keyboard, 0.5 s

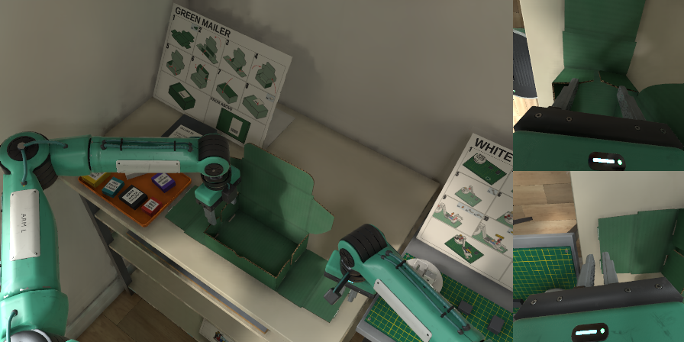R 198 1035 470, -1 100 0, -88 -1 48, 14. L -88 1018 685, 3 100 0, 61 -2 79, 67. Base. Camera 1896, 0 78 62, 100 0 0

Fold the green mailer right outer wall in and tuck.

R> d10 f13 s2 e5
